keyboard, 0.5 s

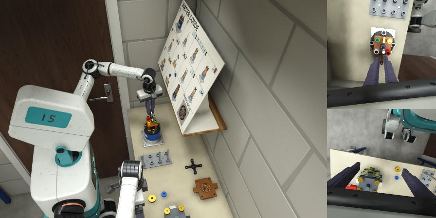R -98 992 436, 0 100 0, -25 0 97, 128. L -68 1063 1008, -1 100 0, -89 0 -45, 14. Base. Camera 1254, 0 72 70, 100 -1 0

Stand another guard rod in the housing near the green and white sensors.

L> r27 s1 e1 z4
